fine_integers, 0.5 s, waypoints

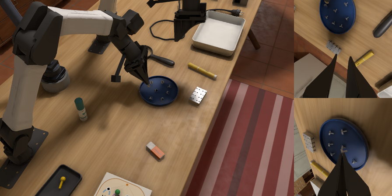R 336 67 55, 57 7 -82, -81 -12 -58, 2. L 402 198 167, 17 -41 -89, -5 90 -43, 23. Camera 540 -538 732, -20 61 -77, 95 32 0
33573,6662,5532,-19835,17269,-5640,224,40194,19799,16660,-1252,29119,-6460,2319

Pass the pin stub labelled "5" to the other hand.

34747,8311,8953,-19312,13644,-7292,0,38036,14988,17379,298,29547,-6612,2317
